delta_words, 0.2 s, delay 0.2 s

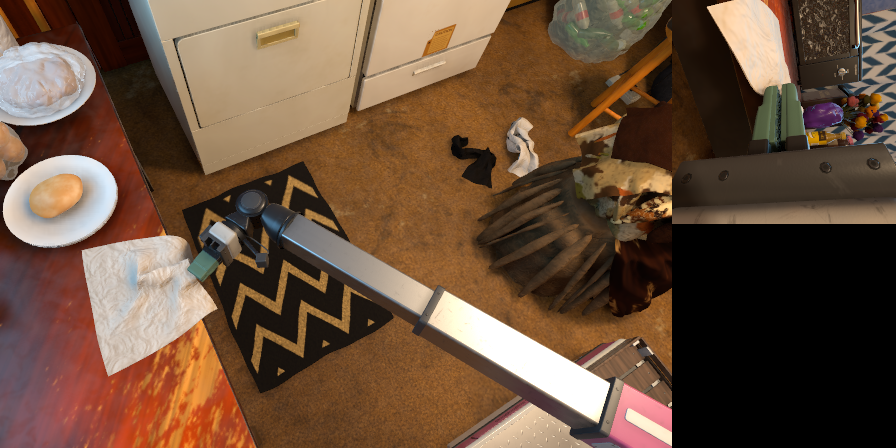R -203 863 292, -57 2 -82, -3 -100 -1, 2. Camera 1641, 9 90 43, 99 -10 0

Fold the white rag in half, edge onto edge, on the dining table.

R right 8 down 11 near 17 cw 3 close 2
